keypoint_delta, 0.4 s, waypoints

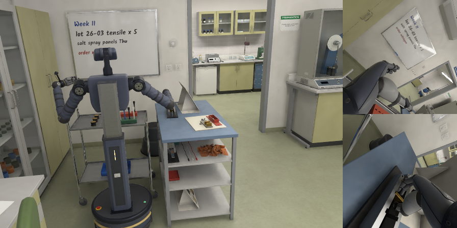R -28 762 2528, 36 93 -4, -10 8 99, 28, tips 15 26 124, 23 70 125, 7 67 125, -10 41 62, -22 40 55. L -895 381 2373, 86 -8 50, 50 -4 -87, 96, tips 15 12 123, 21 -106 124, 4 -106 125, -13 -107 122, -28 -104 102. Base. Camera 1661, -1 31 95, 100 4 0

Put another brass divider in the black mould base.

R502470494502500499500500508t500499500i501503501m500501500r500500503l500500502 L499501501501499500501499500 B500500500
